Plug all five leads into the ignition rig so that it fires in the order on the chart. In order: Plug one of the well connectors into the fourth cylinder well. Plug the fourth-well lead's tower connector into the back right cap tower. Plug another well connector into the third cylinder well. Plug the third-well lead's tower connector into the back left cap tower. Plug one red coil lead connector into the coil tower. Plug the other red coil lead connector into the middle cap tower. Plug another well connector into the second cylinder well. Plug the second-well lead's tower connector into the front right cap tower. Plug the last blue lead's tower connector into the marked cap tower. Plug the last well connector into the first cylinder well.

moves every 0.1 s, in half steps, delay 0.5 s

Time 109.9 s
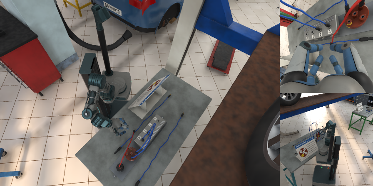C559 R484791346561579507422559520037t500472657i528500658m500528657r472500657e440709398

R513566508503502503500
R516546496
R517532489
R510516492500500500500
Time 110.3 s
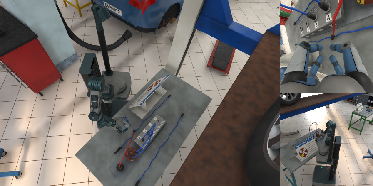C559 R488813357562577515422557528037t500472657i528500658m500528657r472500657e440712391

hold
hold
hold
hold
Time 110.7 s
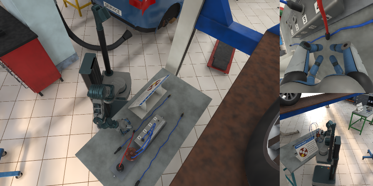C559 R491828359561578516422555530037t500472657i528500658m500528657r472500657e442718380

R506502494499498503500
R513504489498496505500
R517506488498496505500
R517506488499496504500
